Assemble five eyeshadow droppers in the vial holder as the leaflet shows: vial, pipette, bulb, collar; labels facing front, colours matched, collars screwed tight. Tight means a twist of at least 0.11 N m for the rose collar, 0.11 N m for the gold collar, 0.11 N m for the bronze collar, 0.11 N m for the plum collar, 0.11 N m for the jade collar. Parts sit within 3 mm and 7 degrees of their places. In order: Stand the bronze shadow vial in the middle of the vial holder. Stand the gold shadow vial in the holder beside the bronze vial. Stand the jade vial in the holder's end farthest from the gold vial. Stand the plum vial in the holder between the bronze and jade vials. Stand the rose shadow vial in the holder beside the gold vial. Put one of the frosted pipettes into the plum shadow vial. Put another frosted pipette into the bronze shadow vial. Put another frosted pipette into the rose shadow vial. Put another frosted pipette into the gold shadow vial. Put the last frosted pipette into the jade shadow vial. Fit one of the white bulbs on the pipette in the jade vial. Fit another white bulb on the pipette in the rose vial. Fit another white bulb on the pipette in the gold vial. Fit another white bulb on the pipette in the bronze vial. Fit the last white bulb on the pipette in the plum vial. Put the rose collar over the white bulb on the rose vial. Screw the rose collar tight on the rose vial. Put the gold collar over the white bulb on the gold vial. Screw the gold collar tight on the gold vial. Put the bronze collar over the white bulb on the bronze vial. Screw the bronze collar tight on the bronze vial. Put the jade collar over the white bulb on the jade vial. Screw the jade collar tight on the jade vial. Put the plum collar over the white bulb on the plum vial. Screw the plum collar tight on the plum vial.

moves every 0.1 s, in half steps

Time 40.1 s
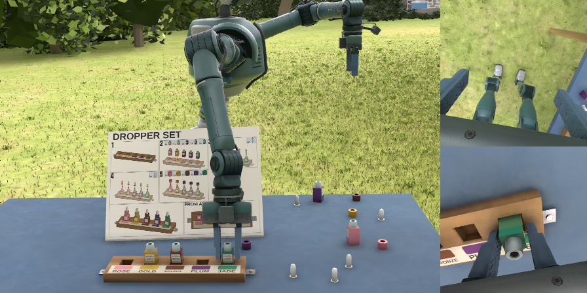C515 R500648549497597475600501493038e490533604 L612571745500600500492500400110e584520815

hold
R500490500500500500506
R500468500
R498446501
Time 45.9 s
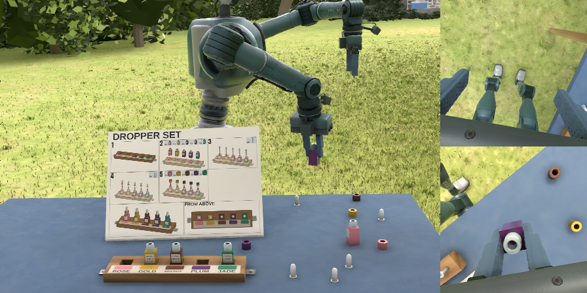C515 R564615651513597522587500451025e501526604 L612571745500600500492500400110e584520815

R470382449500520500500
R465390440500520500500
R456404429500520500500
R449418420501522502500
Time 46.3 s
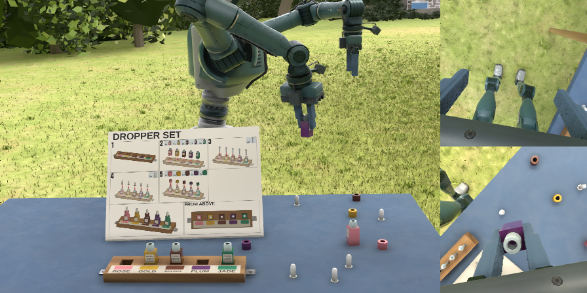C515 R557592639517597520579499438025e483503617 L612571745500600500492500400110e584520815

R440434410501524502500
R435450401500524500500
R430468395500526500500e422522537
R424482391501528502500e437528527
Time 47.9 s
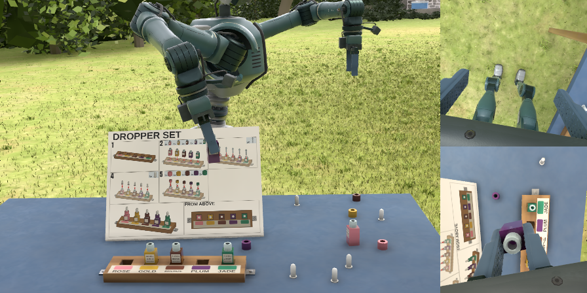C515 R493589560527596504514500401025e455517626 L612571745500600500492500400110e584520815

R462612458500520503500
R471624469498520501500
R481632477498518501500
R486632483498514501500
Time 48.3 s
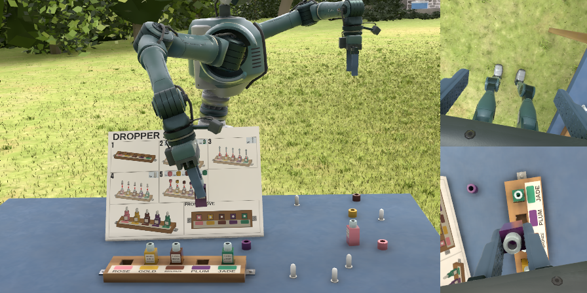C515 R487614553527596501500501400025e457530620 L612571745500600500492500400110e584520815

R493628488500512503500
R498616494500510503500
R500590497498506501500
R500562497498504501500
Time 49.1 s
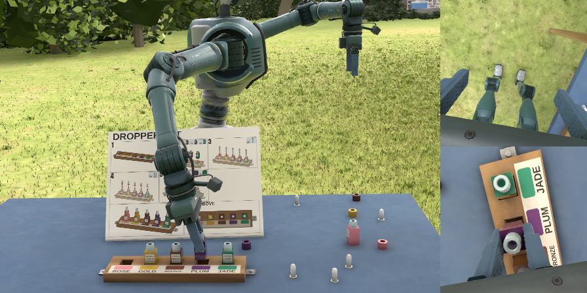C515 R485642552526597498492500400025e463547615 L612571745500600500492500400110e584520815

hold
R500502500
R503504500
R504508499
R504510499498498501500
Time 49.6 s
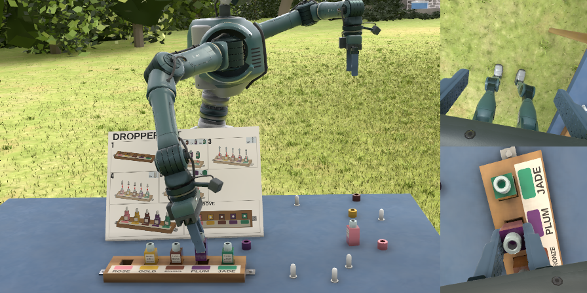C515 R486642552526597498492500400025e464547614 L612571745500600500492500400110e584520815

R503510500
R501510502
R500512500
R500512500
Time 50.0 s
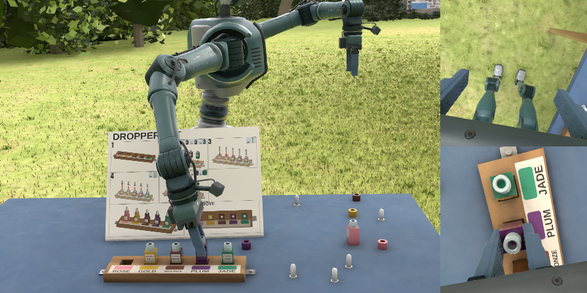C515 R486645552525597498493499400025e464549614 L612571745500600500492500400110e584520815

R500512500
R500512500
R500510500
R500510500
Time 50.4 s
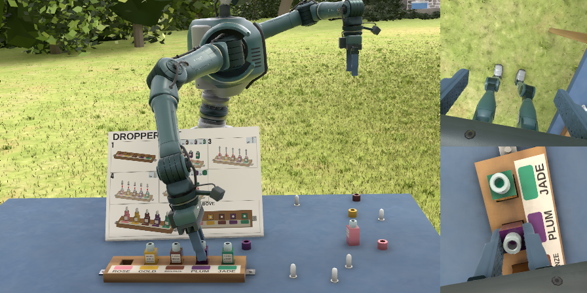C515 R486647552525597498493499400025e465551614 L612571745500600500492500400110e584520815

R500508500
R500504500
hold
hold
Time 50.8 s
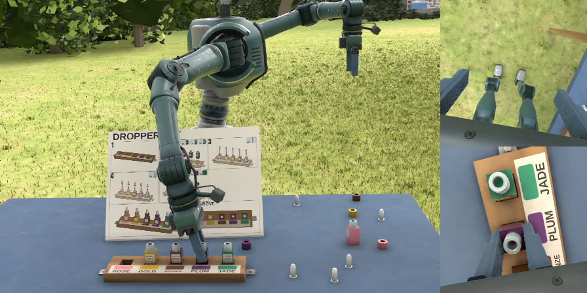C515 R486648552525597498493500400025e465552614 L612571745500600500492500400110e584520815

R500502500500500500513
hold
R500502500
hold
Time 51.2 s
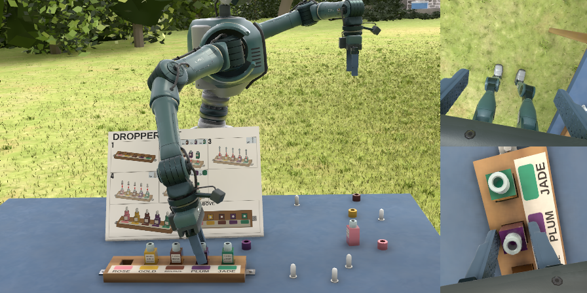C515 R486648552525597498493500400038e465552614 L612571745500600500492500400110e584520815

R498494501500500500506
R497474500
R500452500500502500500
R504436502e479452510
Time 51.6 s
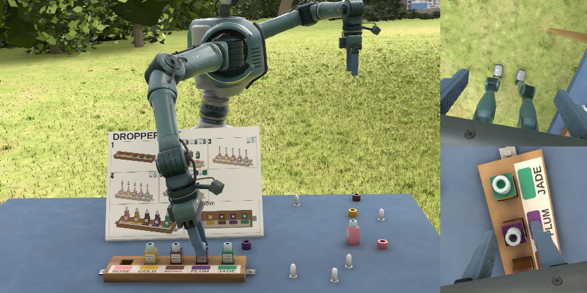C515 R486643552525597498493500400044e464547614 L612571745500600500492500400110e584520815

R511430504500504500500
R529438507501510502500
R554448515501518502500
R583458524501528504500
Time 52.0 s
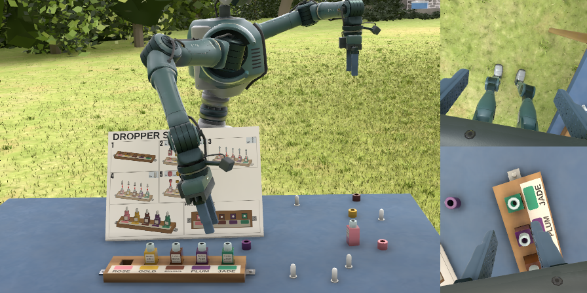C515 R494629554523597495483500401044e462536616 L612571745500600500492500400110e584521815

R602462532502536506500
R613472535504544507500e554436483
R616478536504550507500e566450479
R616486538506556508500
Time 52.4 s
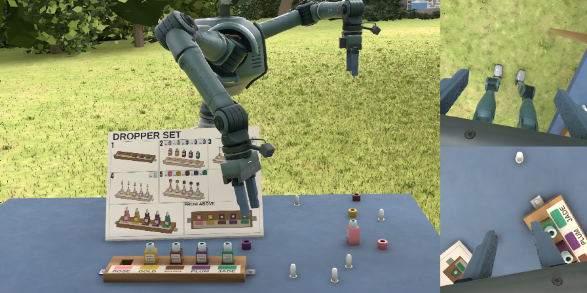C515 R517623561515598491452499412044e473522613 L612571745500600500492500400110e584520815

R614490540506558508500
R615492537506560508500
R615496537508560506500
R615500537509560505500e558540475
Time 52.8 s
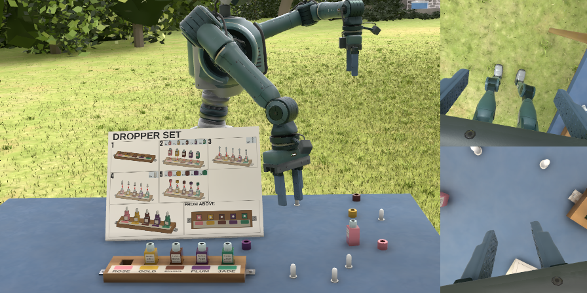C515 R541622569506600492420500439044e489519608 L612571745500600500492500400110e584520815

R613502535509560505500e548560476
R617506537510556502500e550580476
R615514537510552502500
R605526535507544502500
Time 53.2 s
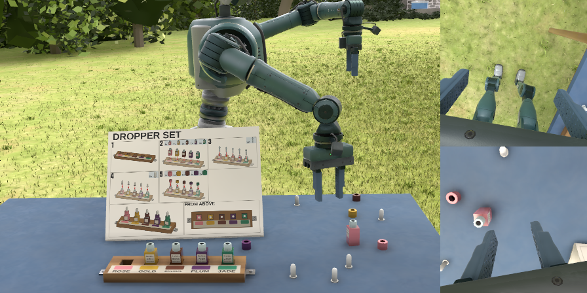C515 R565624576501600497403500474044e499535603 L612571745500600500492500400110e584520815

R590536529506536500500
R565544521504526499500
R542548512503518500500
R521542506500510500500
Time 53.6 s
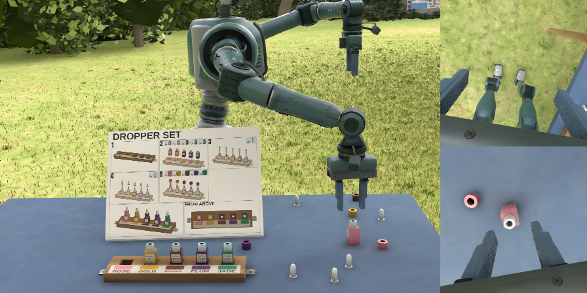C515 R577632580500600500400500490044e509554603 L612571745500600500492500400110e584520815

R508534504500506500500
R503518500
R500506500
hold
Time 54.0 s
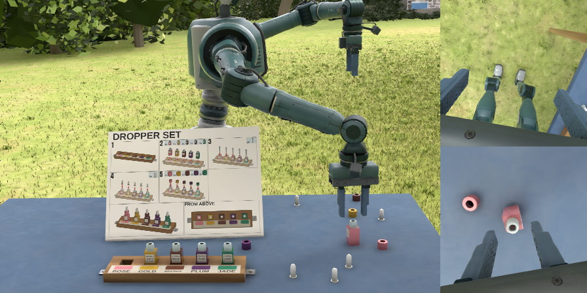C515 R578637580500600500400500493044e511557604 L612571745500600500492500400110e584520815

hold
R501522502
R501542502
R501554502500498500500
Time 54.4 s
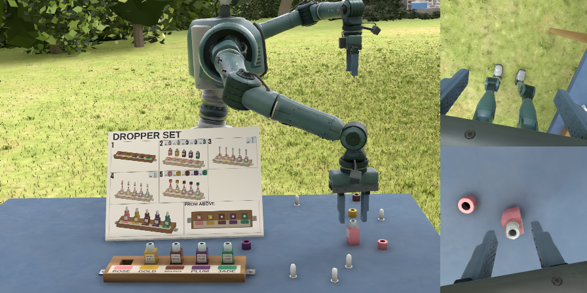C515 R578642581500600500400500493044e512559604 L612571745500600500492500400110e584520815

R500550500
R501540502
R500528500
R502516499
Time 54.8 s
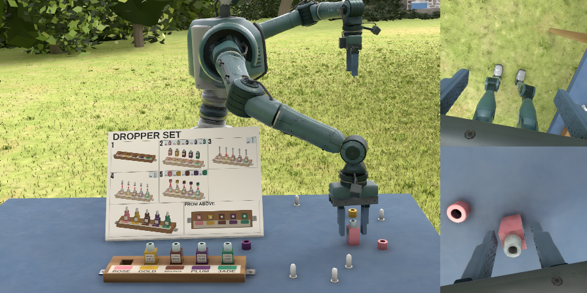C515 R578650581500600500400500492044e514564606 L612571745500600500492500400110e584520815

R500506500
hold
R500498500500500500472
R500500500
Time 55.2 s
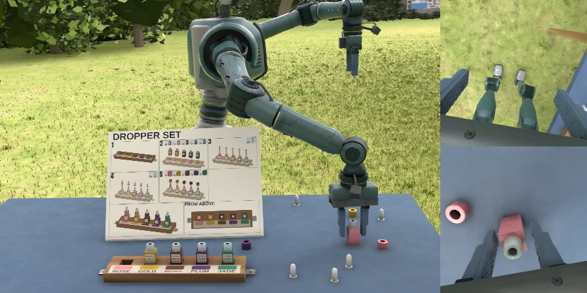C515 R578650581500600500400500492038e515565606 L612571745500600500492500400110e584520815

hold
hold
hold
hold
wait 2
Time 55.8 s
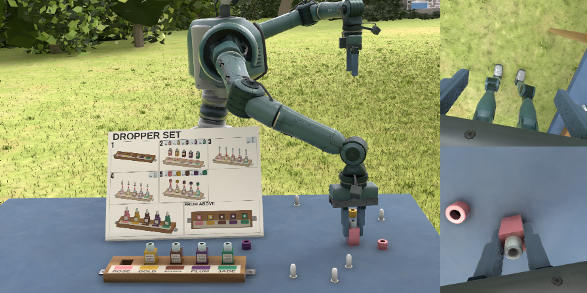C515 R578650581500600500400500492025e515565606 L612571745500600500492500400110e584520815

R500482500500498500500
R497464497500494500500
R489450491499486498500
R479446484500474500500
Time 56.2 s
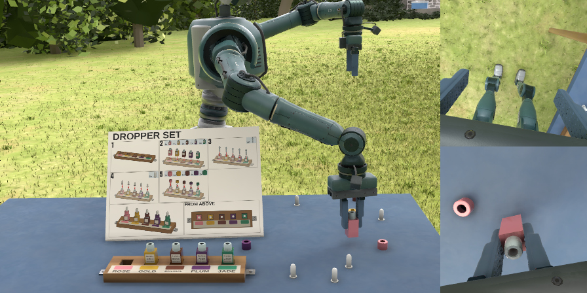C515 R577644580500600500401500487025e512561605 L612571745500600500492500400110e584520815

R463444471500458500500
R452444459500444500500
R446446451500434500500
R446450448500430500500
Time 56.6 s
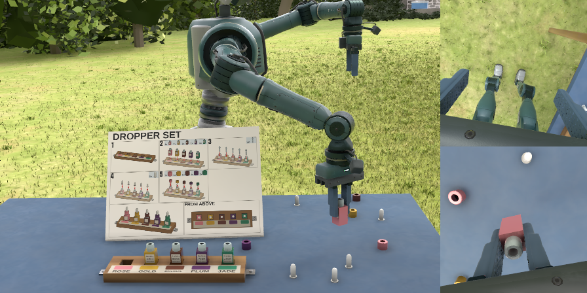C515 R567632571500600500416500446025e506549603 L612571745500600500492500400110e584520815

R445450444500428500500
R444448445501432502500
R443444454500442500500
R444446461500454500500
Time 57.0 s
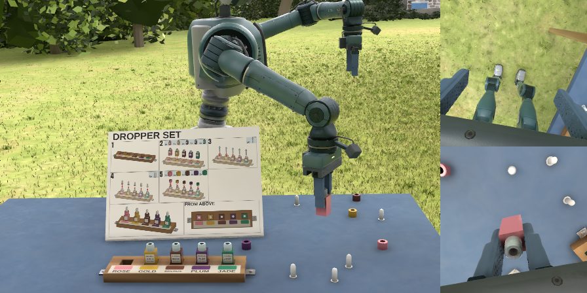C515 R555621560500600500448500415025e501537603 L612571745500600500492500400110e584520815

R461460475498472501500
R480480488
R493494495
R499498498
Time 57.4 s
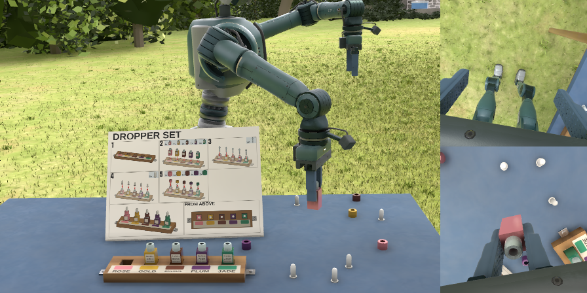C515 R551617558500600500455500411025e499532603 L612571745500600500492500400110e584520815

hold
hold
B498500500
B490500500
R500500500502498499500 B479500500
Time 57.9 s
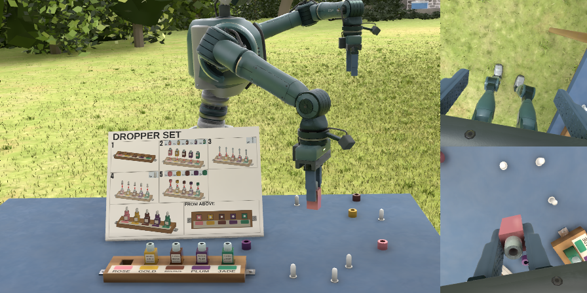C515 R550617558500600500455500411025e497532604 L612571745500600500492500400110e583520815

B468500500
B458500500
B449499500
B442499500
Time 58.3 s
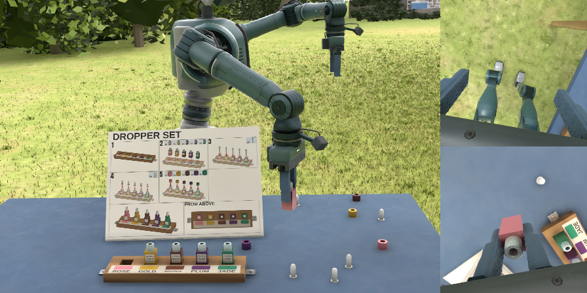C515 R533617559500600500456500410025e481532605 L595571746500600500492500400110e567520816

R497498500 B436499500
B432500500
B431500500
B431500500
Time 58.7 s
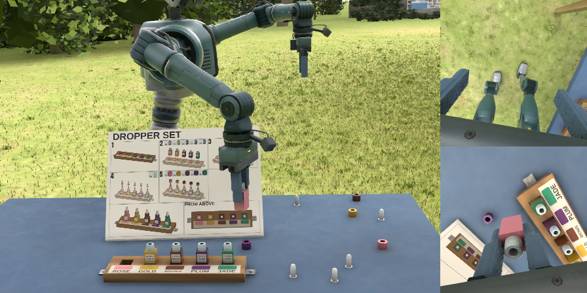C515 R505617561500600500456500410025e453532606 L566571748500600500492500400110e539520818

B433499500
B437499500
B442499500
B449500500
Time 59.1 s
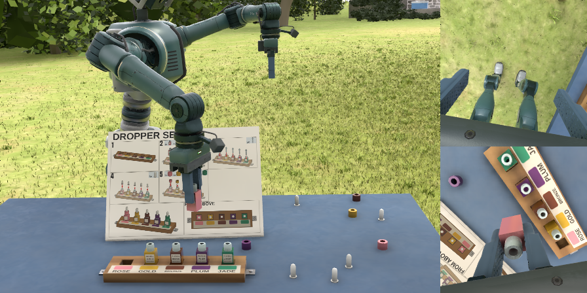C515 R481617562500600500456501410025e427532608 L542571749500600500492500400110e512520819

B457500500
B467500500
B478500500
B490500500
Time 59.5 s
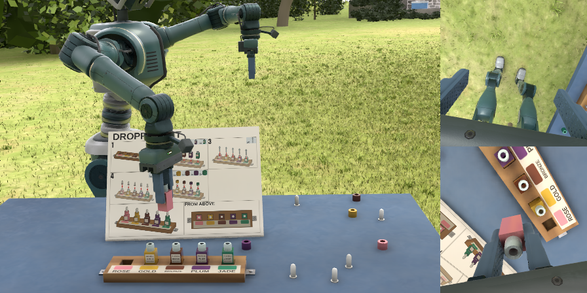C515 R463616563501600500455501410025e412532609 L524570750500600500492500400110e497520820

hold
hold
hold
hold
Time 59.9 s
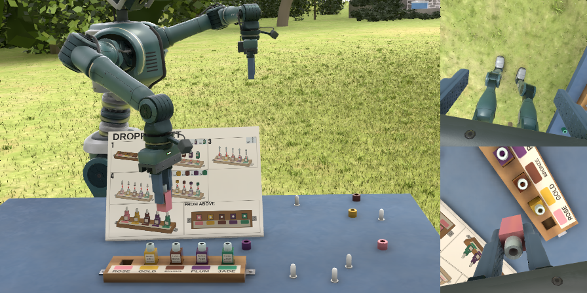C515 R463617563500600500456500410025e411532609 L525571750500600500492500400110e497520820

hold
hold
R496504498
R485512494500496500500
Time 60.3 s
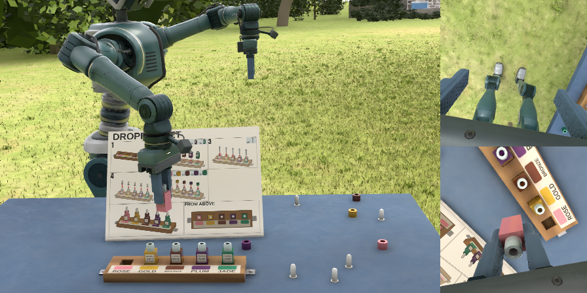C515 R463617563500600500456500410025e411532609 L524571750500600500492500400110e497520820

R457534484500484500500
R430556475500472500500
R415568470498464501500
R413570468497460500500
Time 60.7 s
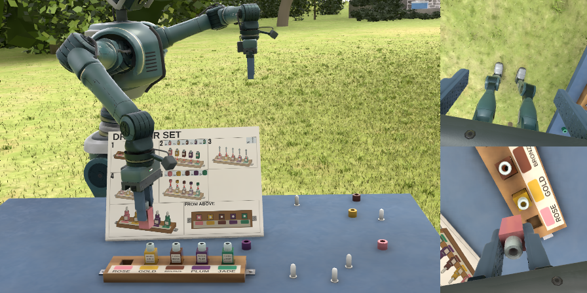C515 R453625560500600501468501405025e410533609 L524571750500600500492500400110e497520820

R435564476498466501500
R459556482498476501500
R479546491498484501500
R492538496500490500500
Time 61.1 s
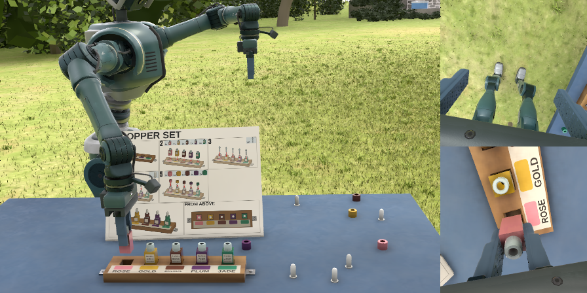C515 R440639555500600500490500400025e412539608 L524571750500600500492500400110e497520820

R497522500
hold
hold
hold
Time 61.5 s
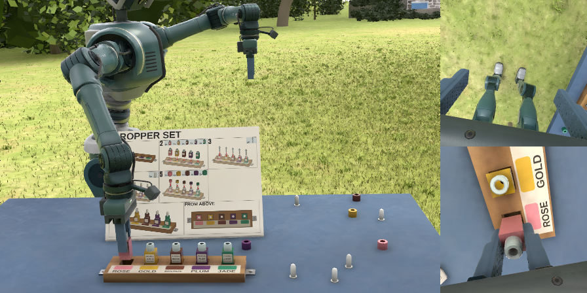C515 R440642555500600500492500400025e413541608 L524571750500600500492500400110e497520820

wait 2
R500500500
R500502500
R500506500
R500510500
R500512500
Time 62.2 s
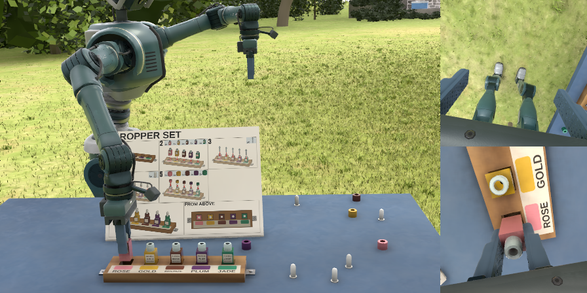C515 R440643555500600500492500400025e413542608 L524571750500600500492500400110e497520820

R501512502
R501512502
R500510500
R499510498
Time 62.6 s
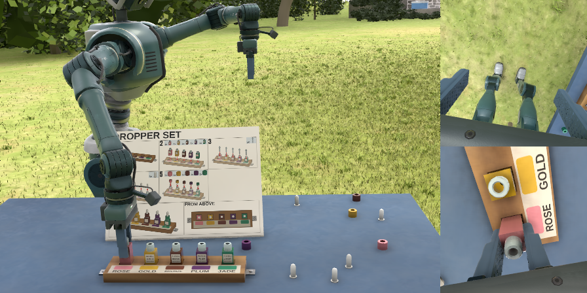C515 R440646555500600500492500400025e414544608 L524571750500600500492500400110e497520820

R500512500
R501512502
R500512500
R500510500
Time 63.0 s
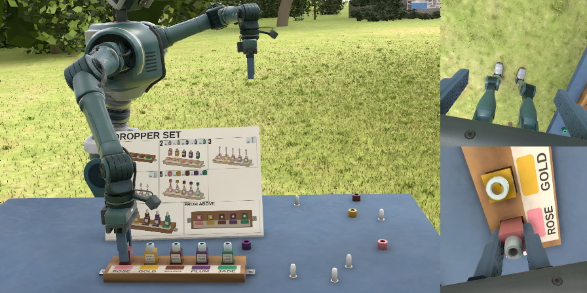C515 R440648555500600500492500400025e414546608 L524571750500600500492500400110e497520820

R500506500
R500502500
hold
hold
R500502500500500500513
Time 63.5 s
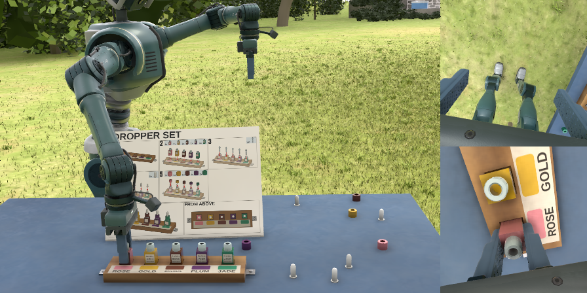C515 R440649555500600500492500400025e415547608 L524571750500600500492500400110e497520820

hold
hold
hold
R500490500500500500506
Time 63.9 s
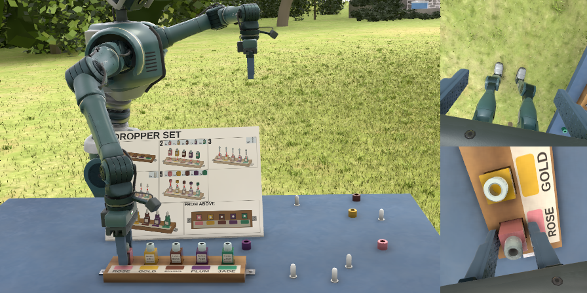C515 R440649555500600500492500400038e415547608 L524571750500600500492500400110e497520820

R500468500
R500448500
R503442500
R511448504502500499482
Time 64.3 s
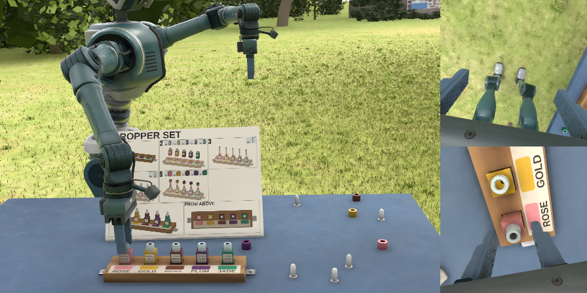C515 R440641555500600500492500400044e412540608 L524571750500600500492500400110e497520820

R531462508
R558472514501496502500
R590478523500488503500
R615480528500480503500
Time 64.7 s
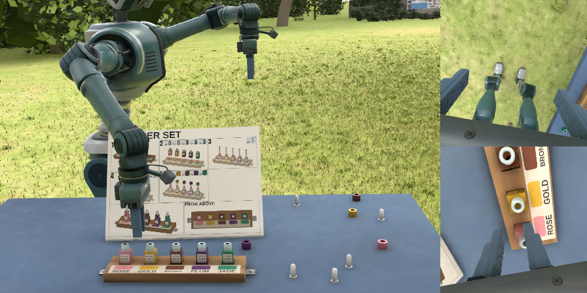C515 R452634558500600500496500400026e413539608 L524571750500600500492500400110e497520820

R626482532500472503500
R629486533501466504500
R626488532500460506500
R623486535498456504500
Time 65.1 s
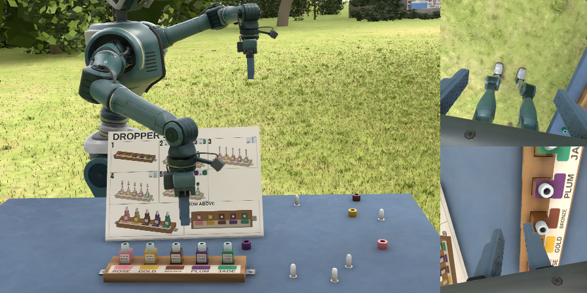C515 R478630565497600500520501402026e423554609 L524571750500600500492500400110e497520820

R620478537498452504500e593540524
R614470543497450505500
R608460551495448504500
R597452557495446504500
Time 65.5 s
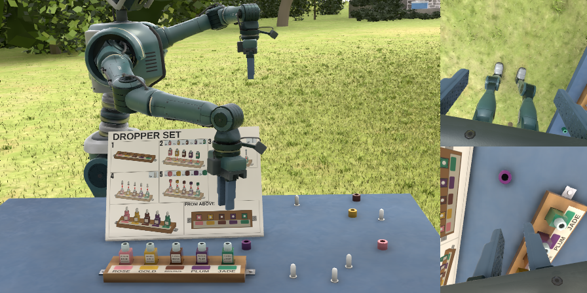C515 R503624573494600497553500415026e442560614 L524571750500600500492500400110e497520820

R586442561495444504500
R574432566495442504500
R558422569495442504500
R545416572495440504500
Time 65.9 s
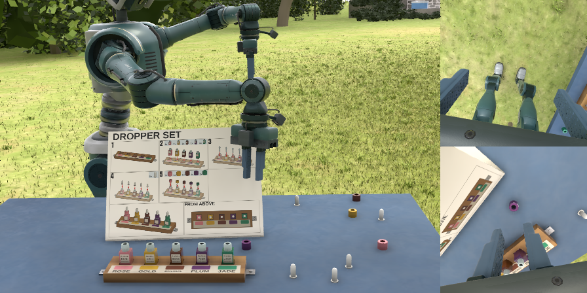C515 R517612585494599492580500440026e451557617 L524571750500600500492500400110e497520820

R532412575494440502500
R523410577496438501500
R516410581496438501500
R510416586496440501500
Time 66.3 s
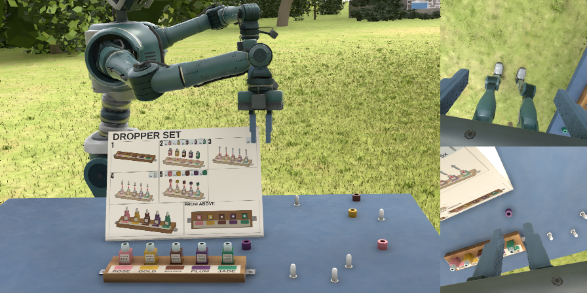C515 R524593601497599485598500480026e452552617 L524571750500600500492500400110e497521820

R505428593496442501500
R500442597496444501500e499480498
R493466600497446500500e497482497
R487492600497450500500
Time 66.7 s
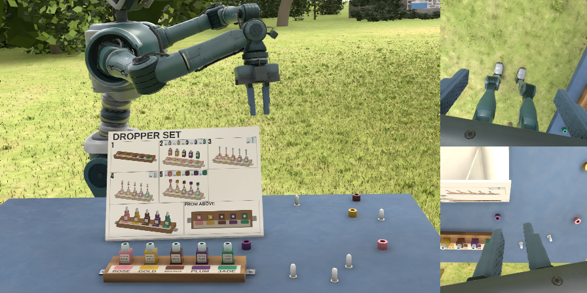C515 R524579623505598481596500527026e452548616 L524571750500600500492500400110e497520820

R480522598497452500500
R476548593499452498500
R473572586499452498500
R472590576499452498500
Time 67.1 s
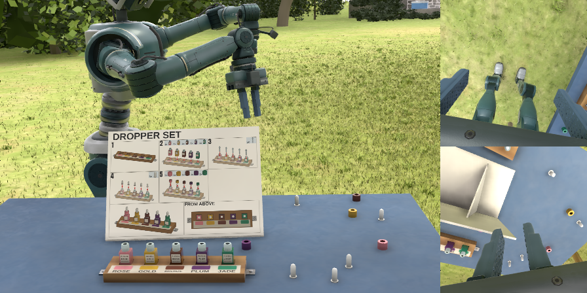C515 R520587643513597482581500559026e450551615 L524571750500600500492500400110e497520820

R476604565499454498500
R481612552499458498500
R487622540499460498500
R489624530500464497500
